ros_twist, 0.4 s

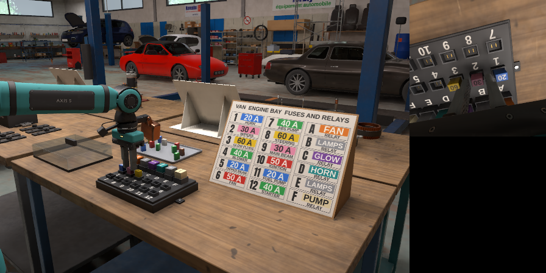R 464 -81 74, 0 0 -100, -3 100 0, 28. Base. Camera -164 -961 483, 72 63 -28, 65 -76 -1

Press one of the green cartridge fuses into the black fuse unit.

twist: {linear: {x: 0.199, y: 0.037, z: 0.060}, angular: {x: 0.00, y: -0.01, z: 0.04}}
gripper: {position: 0.028}
cmd_vel: {linear: {x: 0.000, y: 0.000}, angular: {z: 0.000}}
